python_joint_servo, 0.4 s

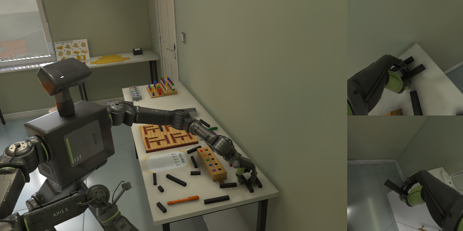R joints 80 48 -86 117 48 -77 72, 492 -153 86, 0 0 -100, 100 3 0, 10, tips 15 33 124, 23 59 125, 6 58 125, -10 42 56, -22 42 51. L joints 63 51 -68 75 37 -76 76, 596 439 15, 0 2 -100, -65 -76 -1, 27, tips 14 -26 124, 24 -68 125, 7 -68 125, -10 -40 66, -22 -39 60. Torso joints 324. Base. Camera 996 -531 832, -57 70 -42, 79 60 -7
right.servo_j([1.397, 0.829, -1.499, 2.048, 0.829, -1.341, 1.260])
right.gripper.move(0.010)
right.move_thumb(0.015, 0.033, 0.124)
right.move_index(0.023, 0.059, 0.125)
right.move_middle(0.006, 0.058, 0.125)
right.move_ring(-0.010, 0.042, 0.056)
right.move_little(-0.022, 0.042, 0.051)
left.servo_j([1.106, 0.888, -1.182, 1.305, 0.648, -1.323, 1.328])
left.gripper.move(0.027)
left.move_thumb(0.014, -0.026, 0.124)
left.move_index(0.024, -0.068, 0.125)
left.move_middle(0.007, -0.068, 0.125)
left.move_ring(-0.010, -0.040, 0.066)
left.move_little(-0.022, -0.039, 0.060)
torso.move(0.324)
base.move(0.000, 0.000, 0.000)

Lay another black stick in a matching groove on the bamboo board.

right.servo_j([1.397, 0.829, -1.499, 2.047, 0.830, -1.341, 1.260])
right.gripper.move(0.000)
right.move_thumb(0.017, 0.050, 0.118)
right.move_index(0.022, 0.049, 0.122)
right.move_middle(0.005, 0.049, 0.122)
right.move_little(-0.021, 0.041, 0.051)
left.servo_j([1.111, 0.890, -1.179, 1.310, 0.650, -1.331, 1.323])
left.gripper.move(0.022)
left.move_thumb(0.015, -0.030, 0.124)
left.move_index(0.024, -0.063, 0.125)
left.move_middle(0.006, -0.063, 0.125)
left.move_ring(-0.010, -0.041, 0.065)
left.move_little(-0.021, -0.039, 0.060)
base.move(0.000, 0.000, -0.001)
